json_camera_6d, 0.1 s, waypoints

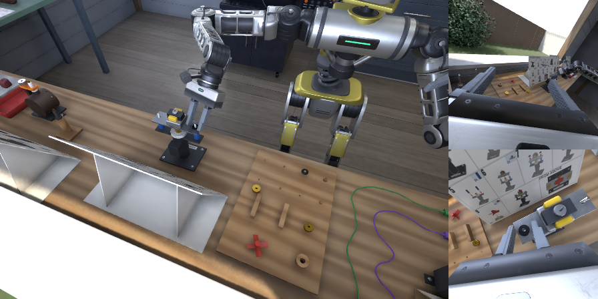R -88 -78 756, -33 87 36, -80 -46 38, 34. L 499 -98 538, -91 36 -20, -41 -76 50, 110. Base. Camera 716, 0 -64 -77
{"right": {"position": [-0.088, -0.078, 0.756], "rotation": [-0.496, 0.168, -0.852, -0.804, -0.458, 0.378], "gripper": 0.034}, "left": {"position": [0.499, -0.098, 0.538], "rotation": [-0.024, -0.541, -0.840, -0.411, -0.761, 0.502], "gripper": 0.110}, "base": [0.000, 0.000, 0.000]}

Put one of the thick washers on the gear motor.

{"right": {"position": [-0.088, -0.078, 0.755], "rotation": [-0.499, 0.176, -0.848, -0.805, -0.458, 0.378], "gripper": 0.034}, "left": {"position": [0.499, -0.098, 0.538], "rotation": [-0.024, -0.541, -0.840, -0.411, -0.761, 0.502], "gripper": 0.110}, "base": [0.000, 0.000, 0.000]}
